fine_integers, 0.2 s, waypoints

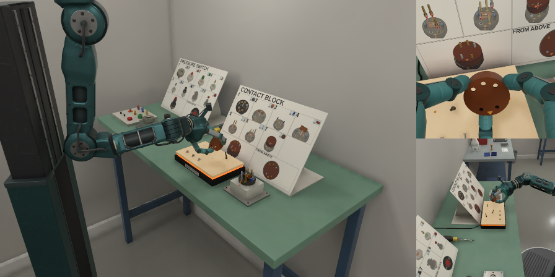R 433 159 123, 69 32 -65, 1 -90 -43, 47, tips 0 -30 152, 28 16 152, -28 16 151. Base. Camera 288 -900 650, 10 90 -43, 99 -11 -1
43345,15878,12321,-25250,2133,-10109,4695,0,-3009,15182,2809,1622,15165,-2841,1640,15150,0,0,0

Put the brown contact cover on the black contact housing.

45927,11328,12314,-26875,2453,-9775,3200,0,-941,14343,227,132,13878,-259,151,13953,-3,-1,1
